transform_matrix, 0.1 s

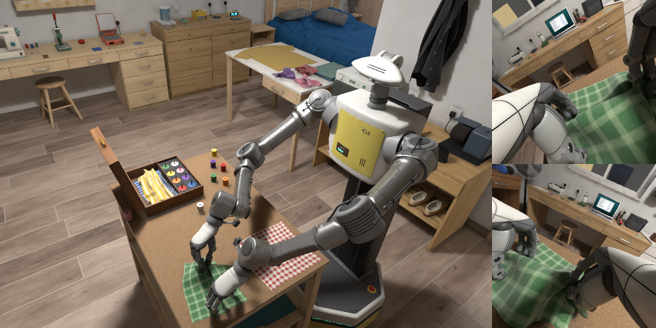R 773 -40 49, 3 23 -97, 100 6 5, 0, tips 19 52 130, 25 68 135, 6 55 138, -11 55 131. L 788 98 21, 2 -10 -99, -100 -10 -1, 62, tips 12 -11 133, 25 -87 135, 7 -89 135, -11 -88 131. Base. Camera 1079 657 1054, -45 -67 -59, -84 54 2
right matrix: -0.071 0.997 0.030 0.773 0.971 0.062 0.229 -0.040 0.226 0.046 -0.973 0.049; gripper: 0.000; thumb: 0.019 0.052 0.130; index: 0.025 0.068 0.135; middle: 0.006 0.055 0.138; ring: -0.011 0.055 0.131
left matrix: 0.096 -0.995 0.016 0.788 -0.990 -0.097 -0.101 0.098 0.102 -0.006 -0.995 0.021; gripper: 0.062; thumb: 0.012 -0.011 0.133; index: 0.025 -0.087 0.135; middle: 0.007 -0.089 0.135; ring: -0.011 -0.088 0.131
base: 0.000 0.000 0.000

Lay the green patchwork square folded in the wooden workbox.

right matrix: -0.090 0.996 0.024 0.773 0.970 0.082 0.231 -0.040 0.228 0.044 -0.973 0.048; thumb: 0.018 0.055 0.129; index: 0.024 0.060 0.132; middle: 0.006 0.046 0.133
left matrix: 0.087 -0.996 0.015 0.790 -0.991 -0.088 -0.104 0.097 0.105 -0.006 -0.994 0.023; gripper: 0.056; thumb: 0.013 -0.015 0.134; index: 0.024 -0.087 0.135; middle: 0.007 -0.087 0.135
